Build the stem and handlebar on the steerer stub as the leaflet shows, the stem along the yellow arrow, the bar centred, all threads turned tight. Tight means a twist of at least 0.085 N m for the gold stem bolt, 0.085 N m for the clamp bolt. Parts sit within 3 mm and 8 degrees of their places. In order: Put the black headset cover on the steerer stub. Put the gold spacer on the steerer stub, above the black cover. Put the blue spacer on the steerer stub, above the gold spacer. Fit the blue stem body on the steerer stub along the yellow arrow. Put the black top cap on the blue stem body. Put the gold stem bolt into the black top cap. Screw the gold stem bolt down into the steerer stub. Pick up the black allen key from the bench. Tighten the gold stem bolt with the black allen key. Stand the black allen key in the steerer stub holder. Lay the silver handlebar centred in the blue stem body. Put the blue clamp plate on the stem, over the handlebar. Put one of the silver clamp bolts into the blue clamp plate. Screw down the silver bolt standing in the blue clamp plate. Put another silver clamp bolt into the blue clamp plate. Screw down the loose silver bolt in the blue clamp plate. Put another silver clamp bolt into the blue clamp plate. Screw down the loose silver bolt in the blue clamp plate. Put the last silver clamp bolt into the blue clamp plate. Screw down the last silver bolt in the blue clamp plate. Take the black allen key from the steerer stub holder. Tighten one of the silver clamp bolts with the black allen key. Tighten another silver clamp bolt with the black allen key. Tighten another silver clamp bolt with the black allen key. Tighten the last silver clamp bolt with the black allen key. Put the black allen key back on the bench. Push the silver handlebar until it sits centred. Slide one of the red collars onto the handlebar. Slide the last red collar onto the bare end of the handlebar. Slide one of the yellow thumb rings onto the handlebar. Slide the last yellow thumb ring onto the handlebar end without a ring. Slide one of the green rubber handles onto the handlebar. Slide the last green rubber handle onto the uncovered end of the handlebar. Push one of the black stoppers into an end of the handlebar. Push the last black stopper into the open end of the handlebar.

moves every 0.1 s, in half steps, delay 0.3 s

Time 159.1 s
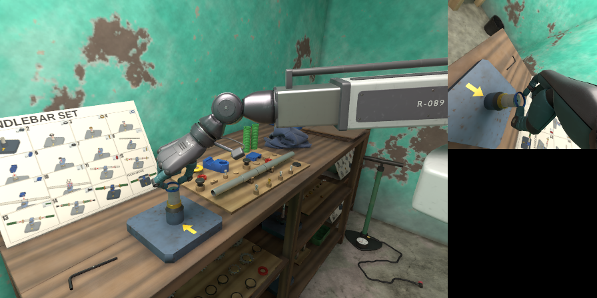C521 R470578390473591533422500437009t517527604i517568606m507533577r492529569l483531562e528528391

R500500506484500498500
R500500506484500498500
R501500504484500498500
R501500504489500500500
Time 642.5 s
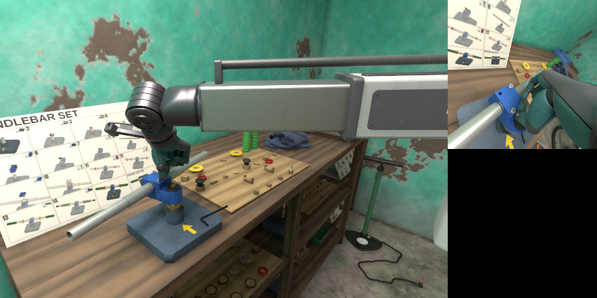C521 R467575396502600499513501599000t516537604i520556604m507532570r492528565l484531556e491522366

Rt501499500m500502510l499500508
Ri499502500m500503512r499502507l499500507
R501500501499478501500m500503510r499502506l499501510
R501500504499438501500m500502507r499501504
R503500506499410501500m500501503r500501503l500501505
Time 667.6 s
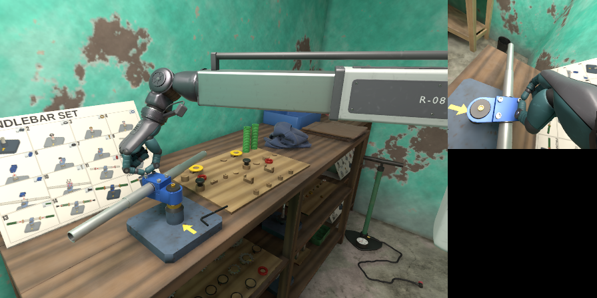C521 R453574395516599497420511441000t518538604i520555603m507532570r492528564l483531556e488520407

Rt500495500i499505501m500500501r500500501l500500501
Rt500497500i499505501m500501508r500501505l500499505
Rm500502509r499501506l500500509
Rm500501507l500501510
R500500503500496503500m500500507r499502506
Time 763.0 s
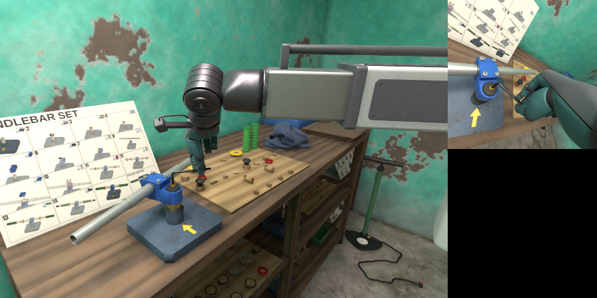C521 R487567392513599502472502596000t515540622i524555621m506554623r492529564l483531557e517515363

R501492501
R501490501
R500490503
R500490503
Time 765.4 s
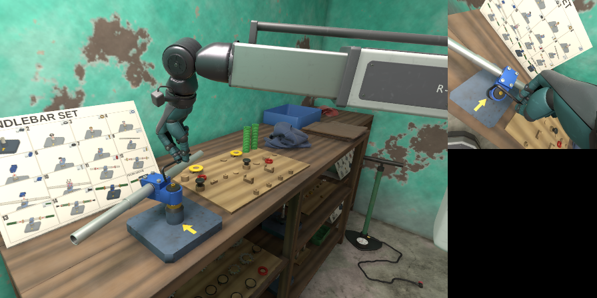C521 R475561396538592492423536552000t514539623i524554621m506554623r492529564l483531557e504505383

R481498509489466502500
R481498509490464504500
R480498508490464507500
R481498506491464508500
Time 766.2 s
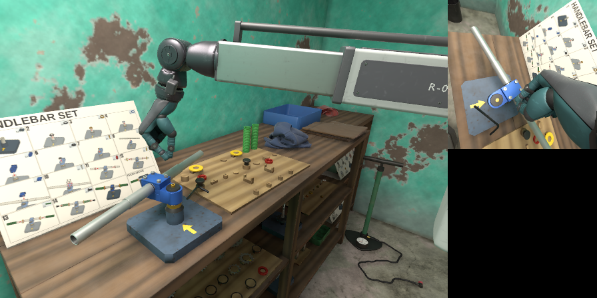C521 R465560398535594499406535498000t515544620i523552620m506551622r492529564l483531557e498504395

R483498508495466515500
R483498508497466517500
R483498508498468518500t500502499i499500500m499498499r500500498l501500500
R483498508497470520500i499500500r500501500l501500503
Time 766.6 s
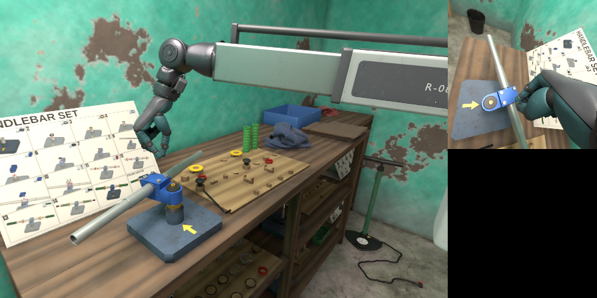C521 R461560400524597503407524472000t515544621i523552620m507552623r492529564l483531557e497505401

R483500508498470521500i500499500r500501502l501500505
R483500508499470523500i500499500r500501504
R486502508502472523500l501501505
R488510508502478520500r499500502
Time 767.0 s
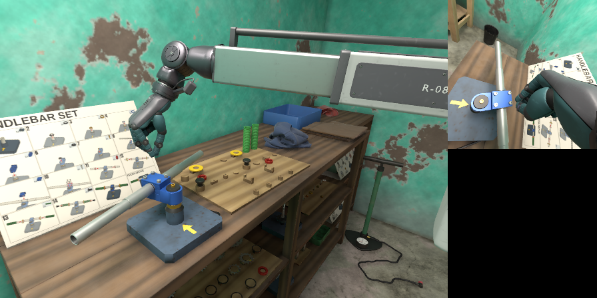C521 R456560401508599506414510450000t515543621i523553621m506552623r492529565l483531558e497507406

R491516505501486513500
R496512504500492506500i500499500
R500504503500498503500
hold
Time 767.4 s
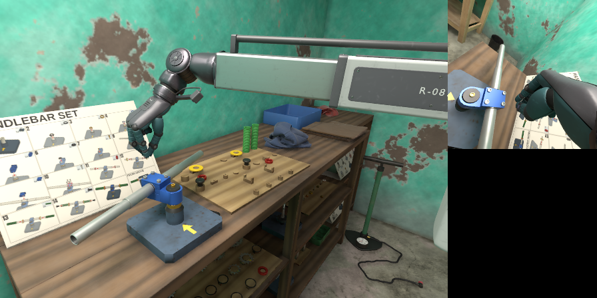C521 R453562402493599507423499436000t515543621i523553621m506552623r492530570l483531562e498511409

hold
hold
hold
Rt500498501i500507502m500497498
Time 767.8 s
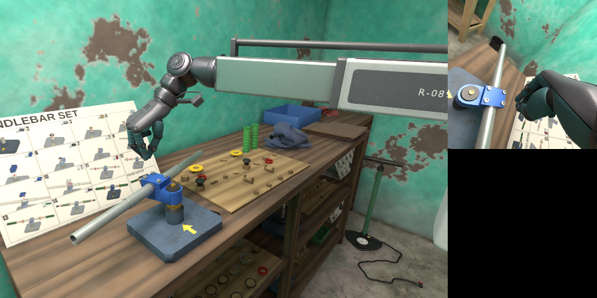C521 R452562402492599507424499435000t515543621i523553621m506552623r492530570l483531562e499512410

Rt500483504i500522503m499490490r500500501l501500502
Rt499464504i497539501m499486478r500501503
Rt498456501i493541497m500487470r500500505l500500502
Rt500464498m501494475r500500505l500500502
Rt501478497i495515496r500501504l500500502
Rt501489497m501500494r500501503l499501506
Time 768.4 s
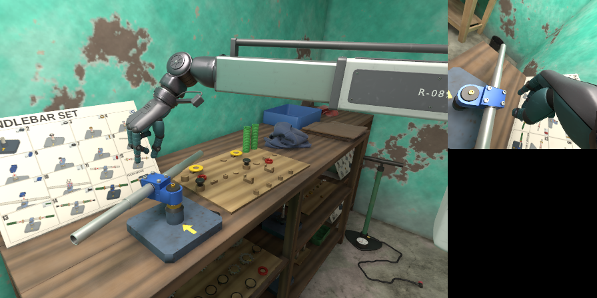C521 R452562402492599507424499435036t514513626i521589623m505538602r492530573l483531564e499512410

Rt501495498
R503500503t500500499i499498501m500500499
R513496502500508497500t500505500i499494502l500501502
R525490501499518493500t500508500i500491502
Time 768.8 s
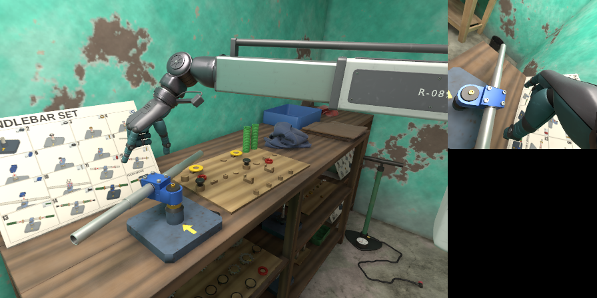C521 R452562402492599507424499435064t515491622i516603619m506536587r492531578l482532569e499512410

R537484501497526491500t500510500i500490503
R544484503499530490500t500510499i500491499
R544486503500534492500t500511493i500491493
R539488504499536493500t500511487i500491488
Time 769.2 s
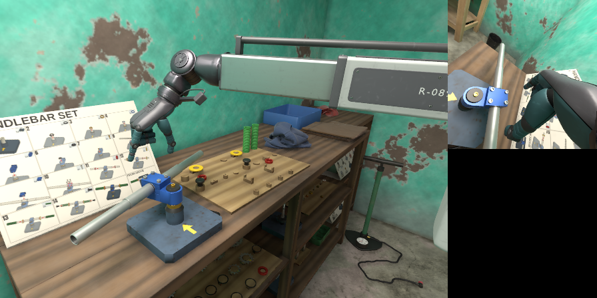C521 R456561402496600507418501443054t515497622i515596621m506536587r492531578l482532570e501511408

R537490504499534493500t500510487i501490485
R535494503499534496500t501509490i501490490
R534496504500536497500t501509494i501490495
R534496504500536497500t501510496i501490499
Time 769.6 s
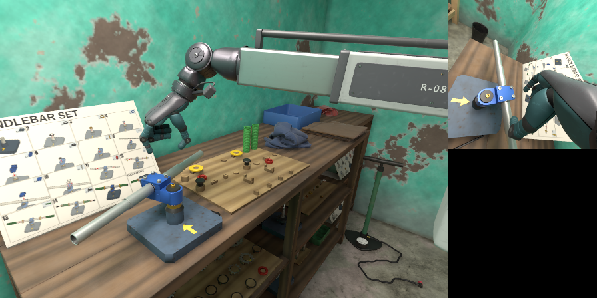C521 R467558402505600506405507469032t516512611i516582611m506536587r492531578l482532570e513507402

R530498502500534497500t501511497i501490499
R527500502500532500500t501511499i501494500
R528500504500532500500i501495499
R530502502500534500500t500498500i500498499
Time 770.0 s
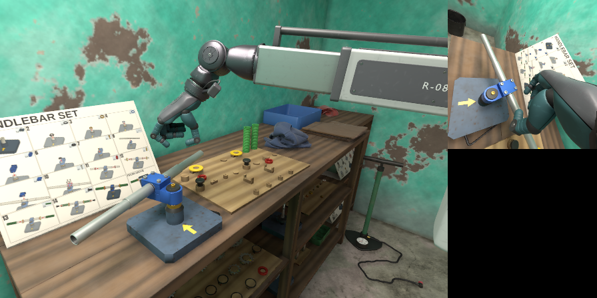C521 R474557403509600504400509495014t517524605i517570606m506536587r492531578l482532570e521506397

R530508502500534500500t500498499i501496498m500499497r500500497l501500498
R532516503500536500500t500497500i500498500m500501500r500500499l501500500
R537532504500536500500t500503500m500500501l500500501
R539550504500532503500t500504500
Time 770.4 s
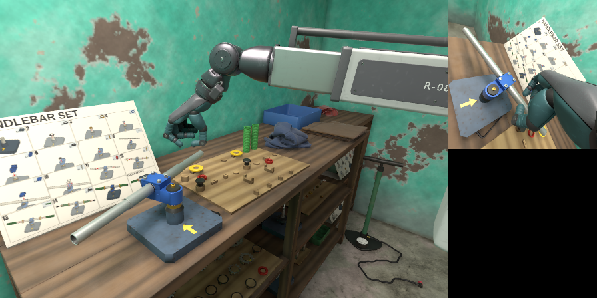C521 R480558403509600501403508521008t517528604i518565604m506536586r492531578l482532570e527507391

R537572504500524506500t500502499i500497499m500499500l500500501
R535590503500518506500t500500499i500499500m500501500
R535598503500516506500m500501500
R535598503500516506500t500501500i500501500
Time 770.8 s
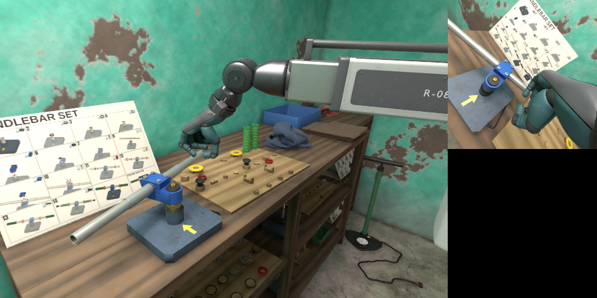C521 R488569403507600499410506544004t517531604i518564605m506536587r492531578l482532570e535516386

R532594503501514504500
R530588502501512504500t500502501
R518570502
R508550503500504503500
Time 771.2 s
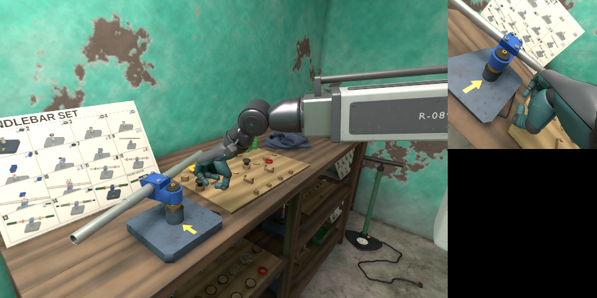C521 R495591403503600499416503554004t517531603i518563605m506537587r492531578l482532570e543535384

R503526503
R501508501500500500500
hold
hold
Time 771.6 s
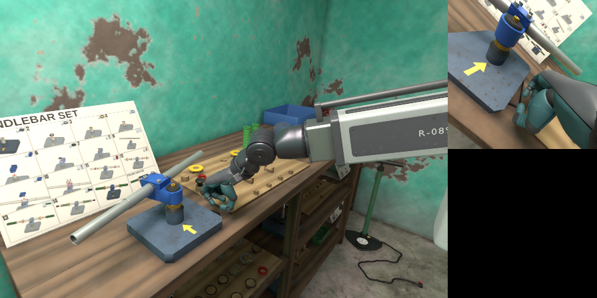C521 R498603403500600499418501558003t517532604i518563604m506537587r492531578l482532570e545544383

R501508504500494500500
R503518503500490500500
R503520503500490500500
R501518504499494499500
R501518504
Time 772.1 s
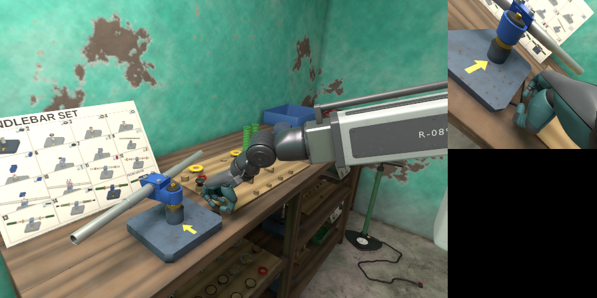C521 R498604403500600499416501555003t517532604i518563604m506537587r492531578l482532570e546546384

R501516501
R501508501
hold
Rt500501500i500499501
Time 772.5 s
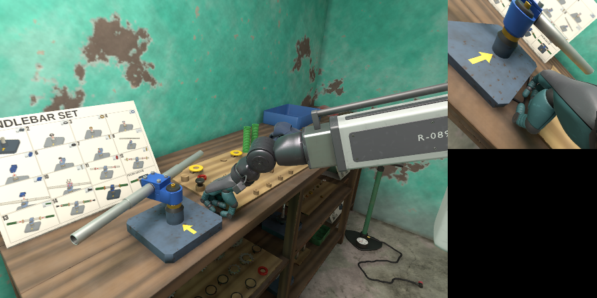C521 R498608403501600499414502552003t517532604i518563604m506537587r492531578l482532570e546549384

Rt500504500i500496500
hold
Rt500504500i501495499
Ri501495499
Rt500502500i501495499
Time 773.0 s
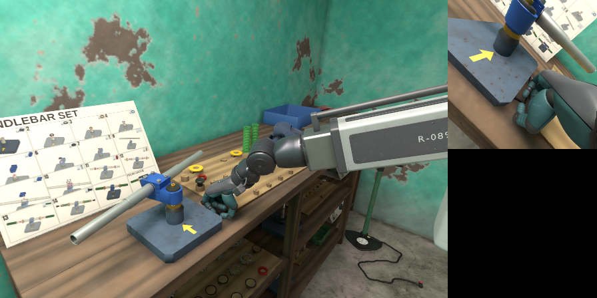C521 R498609403501600499415502552000t517535604i519560604m506537587r492531578l482532570e546549385

Rt500502500i500496499
Rt500503500i500497499
Ri500498499
Rt500503500
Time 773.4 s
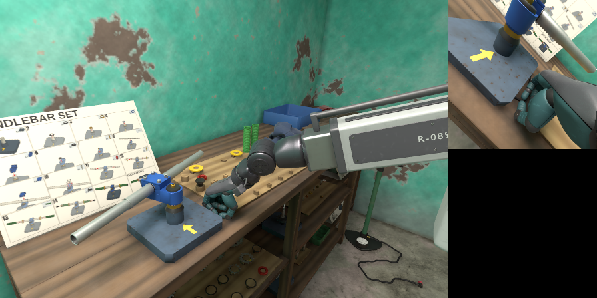C521 R498609403501600499415502552000t517538604i520555603m506537587r492531578l482532570e546550385

Rt500500498m500499500
Rt501502497i501496498m500498497r500499497l501500498
Rm500498496r500499496l502499496
Rt501504498i501496498m500498496r500499496
R501492504t500505498i500496498m500498496r500499496l502499496
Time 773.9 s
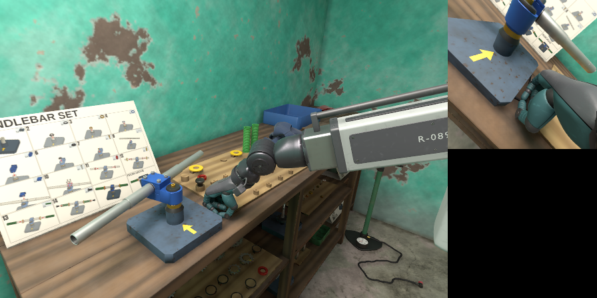C521 R498609403501600499415502552000t517540604i520554603m506536587r492531578l482532570e546549384

R501486504m500498496r500499496l502499496
R503482506t500506497i501496498m500499496r500499496
R503484506m500499496r500499496l501499496
R503490503m500499496r500499496
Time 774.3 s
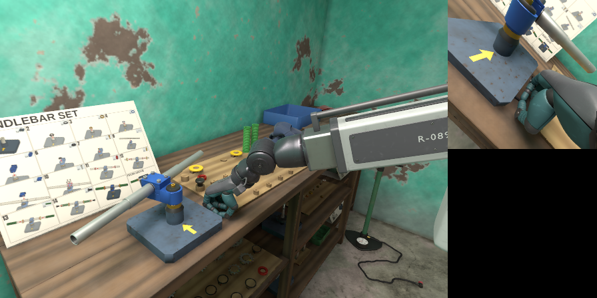C521 R499608403501600499415502552000t518539604i520552602m506534582r492530574l483531565e546548385

Rm500499496r500499496l500500497
Rm501499496r500499496
Rm501499496r500500496
Rm500500497l500501499
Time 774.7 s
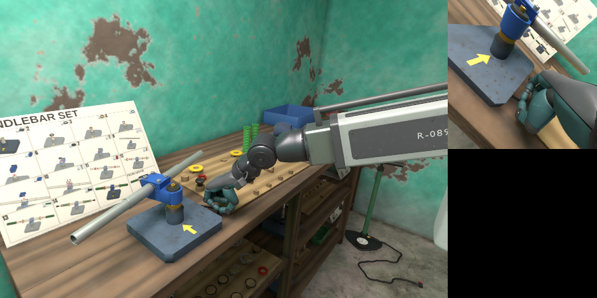C521 R499605404501600499415502552000t518539604i521552602m506532577r492529569l484530561e546546385

R499492501500504500500
R499486501500508500500t501506496m500501498r499500497l500501499
R499484501500510500500
R497484500501512501500
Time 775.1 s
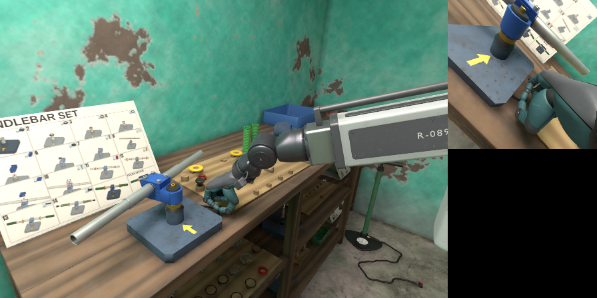C521 R499605404501600499415502553000t518539604i521552602m507532572r492528566l483530558e546546385

R497486497501514501500
R497490497500514500500
R497492497500514500500
R496494496500514500500
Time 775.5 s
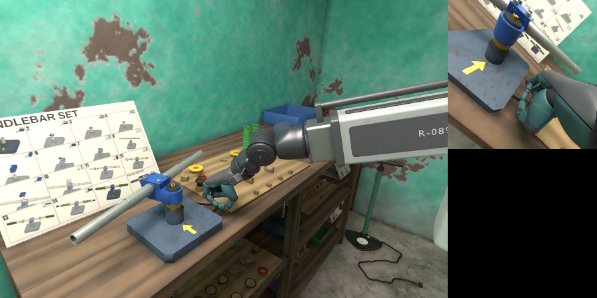C521 R498601403500600499420501561000t518539604i521552603m507532571r492528565l483531557e545543382

R496494496500514500500
R496494496500514500500
R496494496500514500500
R495496494500514500500
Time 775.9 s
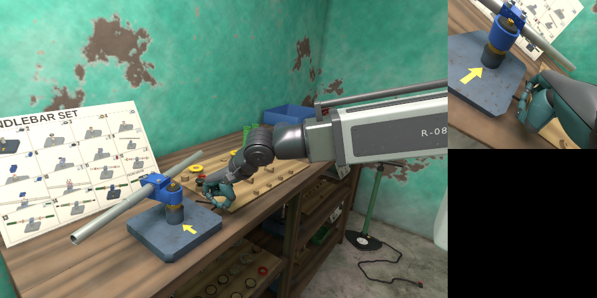C521 R497600402501600500427501569000t518539604i521552603m507532571r492528565l483531557e543542379

R495498494500514500500
R496498496499514499500
R497498494499514499500
R496498493500514500500
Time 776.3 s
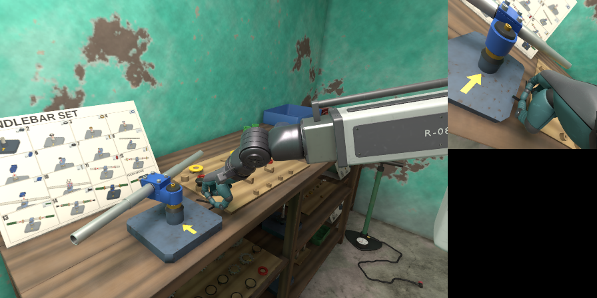C521 R496599400500600500435501576000t518539604i521552603m507532571r492528565l483531557e540542376

R496498493500514500500
R496500493500514500500
R495500494500514500500
R495498494500514500500
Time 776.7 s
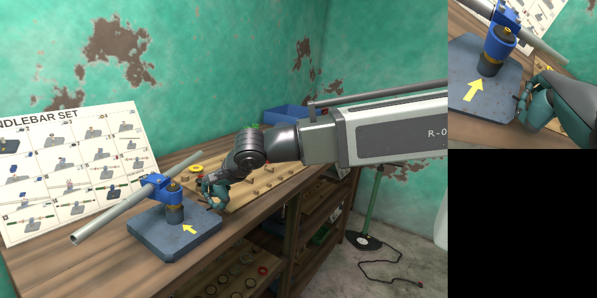C521 R495599398501600499444501583000t518539604i521552603m507532571r492528565l483531557e537541373

hold
hold
R501500501
hold
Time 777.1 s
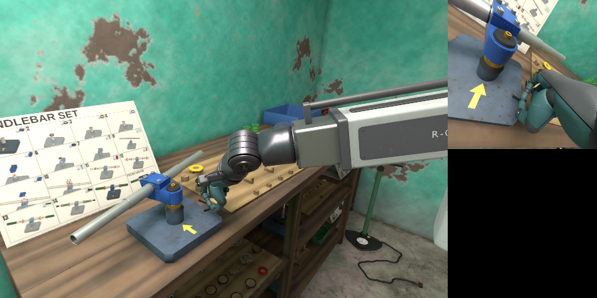C521 R494598397501600500452501588000t518539604i521552603m507532571r492528565l483531557e535541370

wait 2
R497500500500510500500
R496498498500518500500
R496498496499522499500
R496498496499522499500
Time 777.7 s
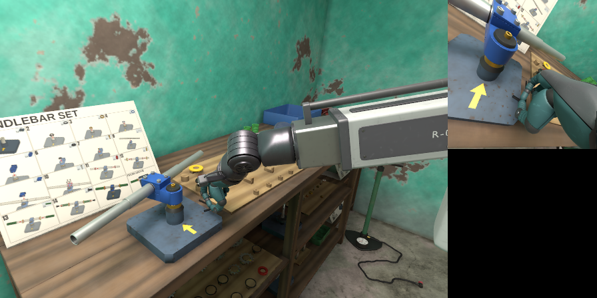C521 R494599396501600500455501589000t518539604i521552603m507532571r492528565l483531557e534541369

R496498496500522500500
R496498496500522500500
R494500497500522500500
R496500498500522500500
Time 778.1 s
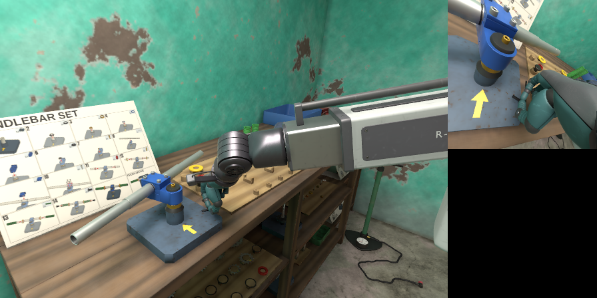C521 R493598395501600499468501595000t518539604i521552603m507532571r492528565l483531557e530541367

R497498497500522500500
R496498496500522500500
R496500496499522499500
R496500496499522499500
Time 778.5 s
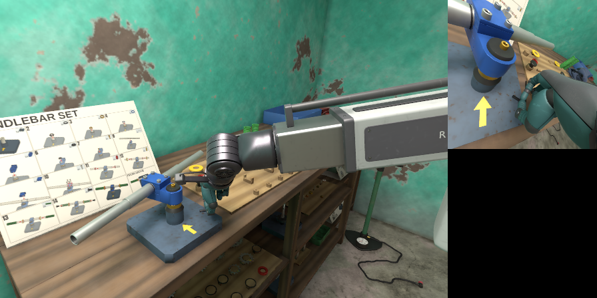C521 R492598394501600499487501599000t518539604i521552603m507532571r492528565l483531557e524541364

R496498496500522500500
R496498496500522500500
R496500498500520500500
R496500498499520499500
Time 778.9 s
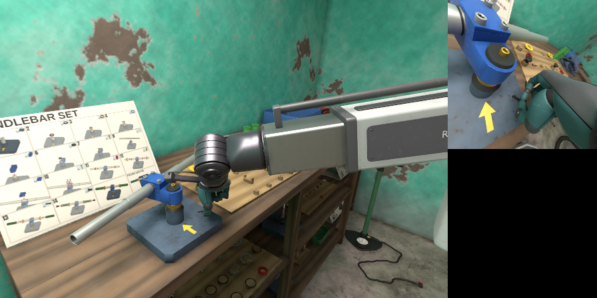C521 R491598392501600499504501600000t518539604i521552603m507532571r492528565l483531557e518541362

R496500496499522499500
R496498496500522500500t502506496m500500499r500501498l501500500
R497498497500522500500
R497500497500522500500
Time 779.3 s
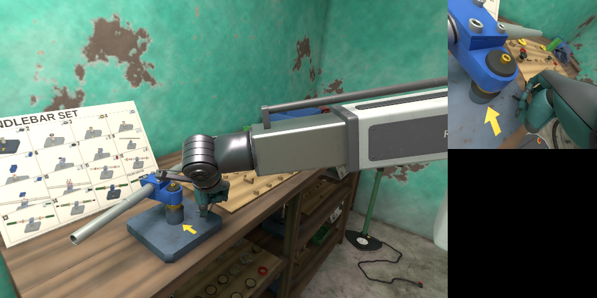C521 R491598391501600499518501598000t518539604i521552603m507532571r492528565l483531557e514541362

R497500497499522499500
R496500498499522499500
R496500498500522500500
R496500496500522500500
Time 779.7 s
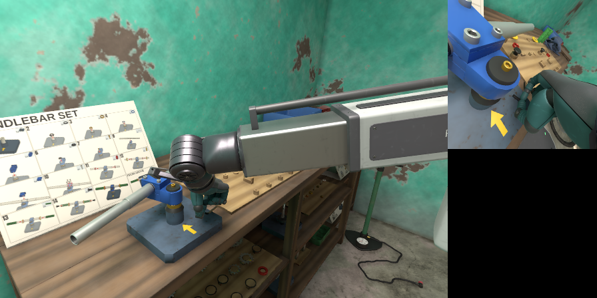C521 R490598390501600499535501594000t518539604i521552603m507532570r492529564l483531556e509541361

R497500497500522500500
R497500500499522499500
R497502500499522499500
R497502497500520500500
